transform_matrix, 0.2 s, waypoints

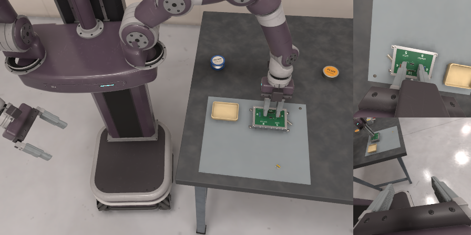R 329 -61 184, 17 73 -66, 97 -23 0, 94. L 158 589 38, 25 -4 -97, -15 -99 0, 29. Camera 809 336 999, -55 -6 -83, 0 100 -6
right matrix: 0.151 0.973 0.174 0.329 0.645 -0.230 0.729 -0.061 0.749 0.002 -0.662 0.184; gripper: 0.094
left matrix: 0.956 -0.148 0.253 0.158 -0.143 -0.989 -0.040 0.589 0.256 0.003 -0.967 0.038; gripper: 0.029

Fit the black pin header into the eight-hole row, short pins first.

right matrix: 0.151 0.973 0.174 0.329 0.645 -0.230 0.729 -0.061 0.750 0.002 -0.662 0.184
left matrix: 0.956 -0.146 0.253 0.158 -0.141 -0.989 -0.039 0.590 0.256 0.001 -0.967 0.032
